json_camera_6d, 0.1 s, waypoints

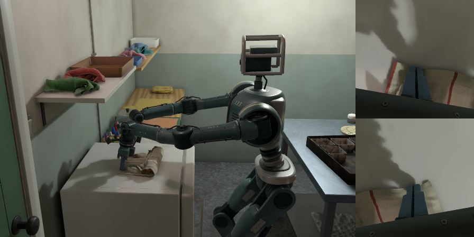R -252 183 1824, -21 93 32, 7 -31 95, 2. L -266 235 1668, -20 92 33, 7 -32 94, 2. Base. Camera 773, 0 -95 -32
{"right": {"position": [-0.252, 0.183, 1.824], "rotation": [-0.976, -0.219, -0.001, 0.069, -0.310, 0.948], "gripper": 0.002}, "left": {"position": [-0.266, 0.235, 1.668], "rotation": [-0.977, -0.211, 0.004, 0.074, -0.322, 0.944], "gripper": 0.002}, "base": [0.000, 0.000, 0.000]}

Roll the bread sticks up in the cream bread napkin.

{"right": {"position": [-0.237, 0.164, 1.818], "rotation": [-0.980, -0.199, -0.003, 0.059, -0.308, 0.949], "gripper": 0.000}, "left": {"position": [-0.256, 0.216, 1.661], "rotation": [-0.980, -0.199, 0.008, 0.073, -0.321, 0.944], "gripper": 0.000}, "base": [0.000, 0.000, 0.000]}
